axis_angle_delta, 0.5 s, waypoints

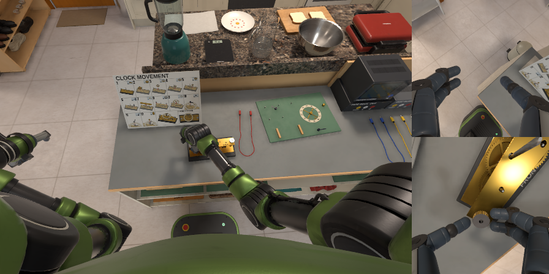R 504 42 71, 1 1 -100, -77 -63 -1, 28, tips 0 -23 129, 12 23 130, -12 22 130. L 388 536 395, 39 38 -84, 70 -71 0, 67, tips 0 43 145, 12 -41 147, -12 -41 147. Base. Camera 95 -2 983, 44 -3 -90, -7 -100 0

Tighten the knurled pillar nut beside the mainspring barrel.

right position: 0.0 0.0 -0.1; rotation: -0.02 0.01 1.00 23.8; gripper: 2.9; thumb: 0.0 0.0 0.0; index: 0.0 0.0 0.0; middle: 0.0 0.0 0.0
left position: 0.0 0.0 0.0; rotation: 0.98 0.17 -0.06 0.1; gripper: 6.6; thumb: 0.0 0.0 0.0; index: 0.0 0.0 0.0; middle: 0.0 0.0 0.0
base: 0.0 0.0 0.0
